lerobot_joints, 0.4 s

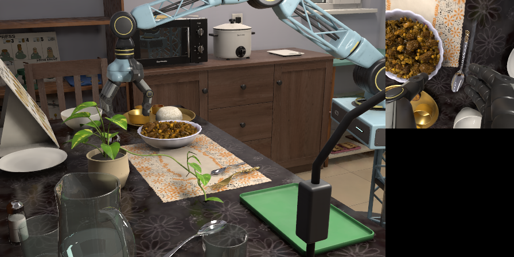R joints -2 50 6 58 -5 72 -13, 922 74 118, 1 1 -100, 94 35 1, 89, tips 0 -62 176, 30 51 178, 0 50 178, -30 49 178. Torso joints 322. Base. Camera 782 1501 500, -5 -95 -30, -100 6 -1
{"j1.pos": -1.6, "j2.pos": 49.9, "j3.pos": 6.5, "j4.pos": 57.6, "j5.pos": -4.7, "j6.pos": 72.1, "j7.pos": -13.5, "grip.pos": 58, "thumb_x.pos": 0.0, "thumb_y.pos": -62.3, "thumb_z.pos": 176.4, "index_x.pos": 30.3, "index_y.pos": 51.1, "index_z.pos": 178.4, "middle_x.pos": 0.0, "middle_y.pos": 49.6, "middle_z.pos": 178.4, "ring_x.pos": -30.3, "ring_y.pos": 49.3, "ring_z.pos": 178.3, "t1.pos": 322.2, "forward.pos": 0.0, "left.pos": 0.0, "turn_left.pos": 0.0}

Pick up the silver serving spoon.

{"j1.pos": -5.4, "j2.pos": 56.6, "j3.pos": 5.5, "j4.pos": 46.1, "j5.pos": -4.6, "j6.pos": 76.6, "j7.pos": -7.9, "grip.pos": 38, "thumb_x.pos": 0.0, "thumb_y.pos": -47.8, "thumb_z.pos": 176.5, "index_x.pos": 30.3, "index_y.pos": 33.5, "index_z.pos": 178.5, "middle_x.pos": 0.0, "middle_y.pos": 31.0, "middle_z.pos": 178.5, "ring_x.pos": -30.3, "ring_y.pos": 30.7, "ring_z.pos": 178.4, "t1.pos": 322.3, "forward.pos": 0.1, "left.pos": 0.0, "turn_left.pos": 0.0}
